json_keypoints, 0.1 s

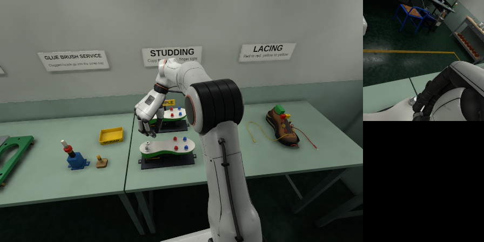R 592 141 199, 1 0 -100, -54 84 -1, 5, tips 21 52 177, 34 77 178, 9 79 178, -14 58 86, -30 57 78. Base. Camera 24 139 761, 73 -17 -67, -22 -97 0
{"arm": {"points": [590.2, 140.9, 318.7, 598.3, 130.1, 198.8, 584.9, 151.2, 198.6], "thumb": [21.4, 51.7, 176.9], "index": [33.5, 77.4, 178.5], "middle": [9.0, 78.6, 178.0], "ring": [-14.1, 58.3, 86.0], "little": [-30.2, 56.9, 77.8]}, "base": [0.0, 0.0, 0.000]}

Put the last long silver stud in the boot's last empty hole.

{"arm": {"points": [598.2, 171.6, 312.6, 605.0, 164.0, 192.6, 592.0, 179.2, 192.6], "thumb": [22.1, 56.3, 175.8], "index": [32.9, 74.9, 177.7], "middle": [8.9, 76.1, 177.0], "ring": [-14.5, 58.3, 86.1], "little": [-29.5, 56.8, 77.7]}, "base": [-0.2, -0.1, 0.000]}
